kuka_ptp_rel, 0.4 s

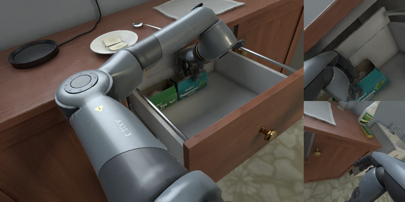R joints 92 48 -59 70 -110 82 -139, 676 -70 268, 0 0 -100, 100 0 0, 96, tips 17 -13 122, 29 106 123, 6 107 125, -18 107 121. L joints 69 66 -61 88 -134 81 -103, 667 280 84, 10 9 -99, -78 -61 -13, 20, tips 17 -27 124, 25 -64 125, 6 -64 125, -14 -59 121. Torso joints 320. Camera 64 253 519, 71 22 -67, 18 -97 -13

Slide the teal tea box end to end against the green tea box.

L: PTP_REL {A1 1.43, A2 1.15, A3 0.69, A4 5.56, A5 0.92, A6 4.78, A7 2.93}
L: GRIP(39.2)
L: SET_thumb({thumb_x 0.0, thumb_y 10.5, thumb_z 0.0})
L: SET_index({index_x 0.9, index_y -11.1, index_z -0.4})
L: SET_middle({middle_x 0.0, middle_y -12.3, middle_z -0.1})
L: SET_ring({ring_x -1.0, ring_y -13.1, ring_z -0.1})
